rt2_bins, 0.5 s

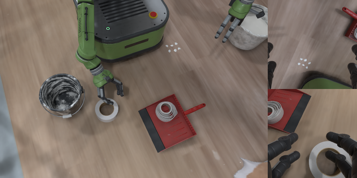R 462 -220 150, 69 24 -68, 32 -95 0, 46, tips 18 -31 147, 18 31 147, -18 31 147, -18 -31 147. L 435 345 372, 13 -5 -99, 41 -91 10, 126, tips 18 74 147, 18 -74 147, -18 -74 147, -18 74 147. Camera 818 -349 1101, -35 22 -91, 41 91 7

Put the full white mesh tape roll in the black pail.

0 125 128 82 128 128 128 162 128 128 128 128 128 128 128 128 128 128 128 128 128 128 128 128 128 128 0 128 128 128 128 128 128 128 128 128 128 128 128
